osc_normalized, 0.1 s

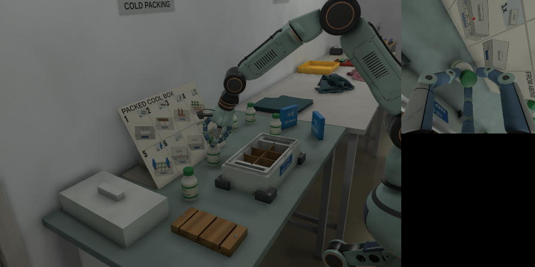R 555 126 101, 38 1 -92, 47 -87 18, 35, tips 0 -25 146, 22 13 147, -23 13 146. Base. Camera -36 1012 566, 55 -75 -38, -82 -57 -6

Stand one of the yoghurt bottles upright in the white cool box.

[0.000, 0.000, 0.003, 0.000, 0.000, 0.000, 0.62, 0.000, 0.015, 0.000, -0.013, -0.004, 0.000, 0.010, -0.009, 0.000, 0.000, 0.000, 0.000]
